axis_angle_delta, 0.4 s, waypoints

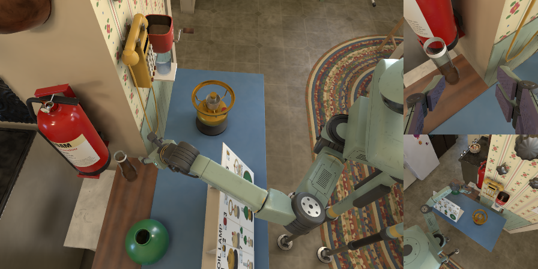R 832 257 254, 64 -22 -73, -36 -93 -3, 69. Base. Camera 518 610 1153, 16 -46 -87, -94 -34 0

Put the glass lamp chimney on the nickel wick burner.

position: 3.9 3.4 -1.6; rotation: -0.13 -0.32 0.94 22.0
base: 0.0 0.0 0.0
